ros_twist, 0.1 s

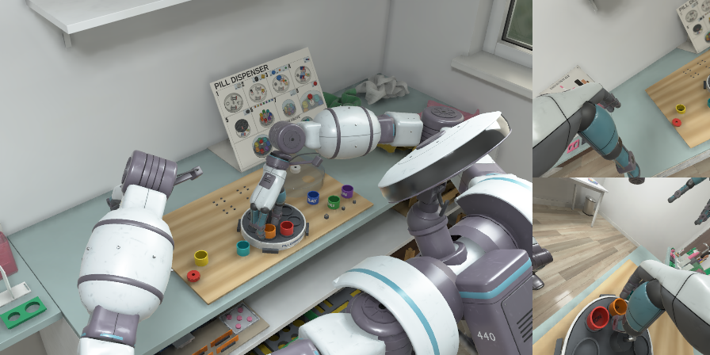R 644 0 65, 0 0 -100, -24 97 0, 23, tips 21 27 153, 22 88 155, 9 54 92. L 613 383 288, 0 0 -100, -100 0 0, 119, tips 22 14 152, 30 -130 154, 6 -130 154. Base. Camera -297 808 1147, 61 -52 -59, -65 -76 0

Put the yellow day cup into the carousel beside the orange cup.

right_twist: {linear: {x: -0.008, y: 0.007, z: 0.050}, angular: {x: 0.00, y: 0.00, z: 0.00}}
right_gripper: {position: 0.023}
right_thumb: {thumb_x: 0.000, thumb_y: 0.000, thumb_z: 0.000}
right_index: {index_x: 0.000, index_y: 0.000, index_z: 0.000}
right_middle: {middle_x: 0.000, middle_y: 0.000, middle_z: 0.000}
left_twist: {linear: {x: 0.000, y: 0.000, z: 0.000}, angular: {x: 0.00, y: 0.00, z: 0.00}}
left_gripper: {position: 0.119}
left_thumb: {thumb_x: 0.000, thumb_y: 0.000, thumb_z: 0.000}
left_index: {index_x: 0.000, index_y: 0.000, index_z: 0.000}
left_middle: {middle_x: 0.000, middle_y: 0.000, middle_z: 0.000}
cmd_vel: {linear: {x: 0.000, y: 0.000}, angular: {z: 0.00}}
